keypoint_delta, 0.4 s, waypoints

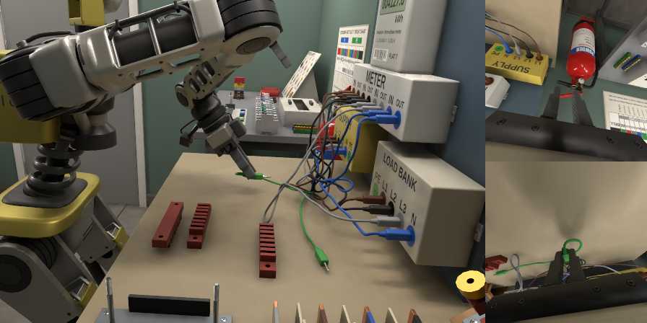R 27 281 762, 59 81 -4, 5 1 100, 12. L 129 69 1098, 64 77 -2, 3 0 100, 22. Base. Camera 334, 1 32 95, 100 -4 0

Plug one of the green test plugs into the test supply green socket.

R564449575507496515505496492 L500500500 B500500500
